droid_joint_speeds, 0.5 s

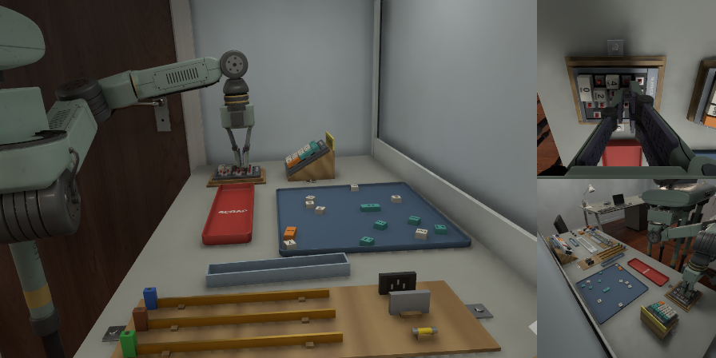R joints -101 110 81 92 70 98 -80, 547 408 49, 1 1 -100, 100 -6 1, 6. Torso joints 503. Base. Camera 561 -579 288, 5 96 -29, 100 -7 -6

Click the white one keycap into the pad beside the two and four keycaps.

[0.03, 0.09, -0.10, 0.08, -0.11, 0.05, -0.13, 0.79, 0.001, 0.000, 0.000, 0.000]
